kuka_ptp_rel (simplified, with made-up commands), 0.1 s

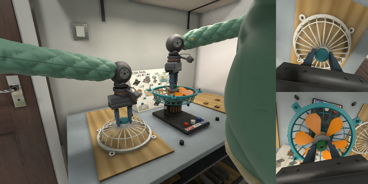R joints 91 42 -103 117 -96 78 -144, 665 -113 987, -1 0 -100, -63 78 0, 40. L joints 75 51 -100 125 68 -77 91, 573 177 874, 0 0 -100, -24 97 0, 44. Torso joints 762. Base. Camera 66 250 1139, 93 -26 -26, -28 -96 -3

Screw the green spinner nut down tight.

R: PTP_REL {A1 0.02, A2 -0.06, A3 -0.03, A4 -0.08, A5 0.00, A6 0.08, A7 -0.23}
L: GRIP(31.4)
